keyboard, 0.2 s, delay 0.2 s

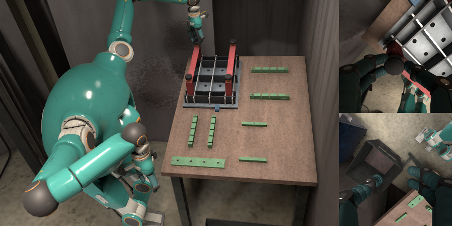R -211 1008 722, 0 100 0, -53 0 85, 39, tips 0 -29 146, 12 27 147, -12 27 147. L -17 1093 1631, 0 100 0, 52 0 -85, 24, tips 0 21 145, 12 -19 146, -12 -21 146. Base. Camera 1267, -10 69 71, 99 14 0

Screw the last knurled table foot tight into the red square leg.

L> a1 e24 x15
